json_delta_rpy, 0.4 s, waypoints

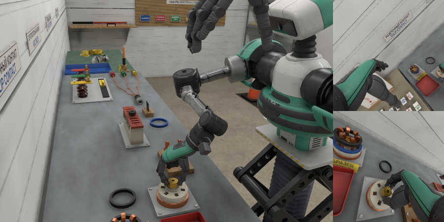R 468 43 70, 0 2 -100, 90 -43 0, 24, tips 14 27 124, 23 66 125, 6 65 125, -10 42 56, -22 41 51. L 480 316 526, -1 -1 -100, -98 17 0, 96, tips 15 12 123, 21 -106 124, 4 -106 125, -13 -107 122, -28 -104 102. Base. Camera 700 700 591, -28 -88 -39, -96 29 2

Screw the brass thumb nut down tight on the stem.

{"right": {"position": {"x": -0.4, "y": 0.3, "z": 1.1}, "rotation": {"roll": -0.5, "pitch": 0.0, "yaw": -27.1}, "grip": 0.10, "thumb": {"thumb_x": 0.0, "thumb_y": 1.8, "thumb_z": -0.3}, "index": {"index_x": -0.1, "index_y": -0.5, "index_z": 0.0}, "middle": {"middle_x": 0.0, "middle_y": -0.6, "middle_z": 0.1}, "ring": {"ring_x": -0.2, "ring_y": 0.4, "ring_z": -0.2}, "little": {"little_x": 0.4, "little_y": 0.0, "little_z": 0.0}}, "left": {"position": {"x": 0.8, "y": 0.5, "z": -0.5}, "rotation": {"roll": -0.1, "pitch": 0.0, "yaw": 0.0}}, "base": {"forward": 0.1, "left": 0.0, "turn_left": 0.0}}
